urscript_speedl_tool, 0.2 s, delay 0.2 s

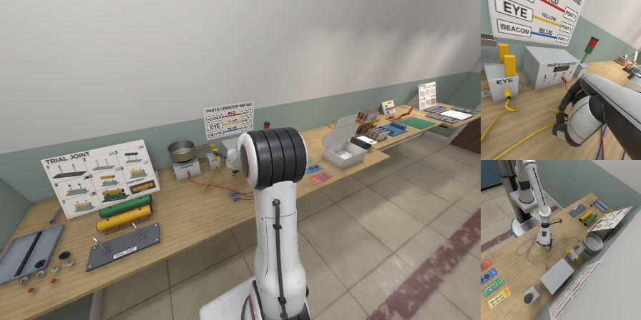R -19 644 735, -19 96 21, 48 -10 87, 0, tips 24 52 155, 26 78 157, 9 64 89, -14 61 79, -31 59 72. Base. Camera 707, 0 60 80, 100 0 0

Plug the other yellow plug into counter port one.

speedl(in_tool([0.048, 0.076, 0.044, -0.09, 0.05, 0.69]), a=5)
rq_move(254)
set_thumb([0.000, 0.000, 0.000])
set_index([0.000, 0.000, 0.000])
set_middle([0.000, 0.000, 0.000])
set_ring([0.000, 0.000, 0.000])
set_little([0.000, 0.000, 0.000])
set_base([0.000, 0.000, 0.00])
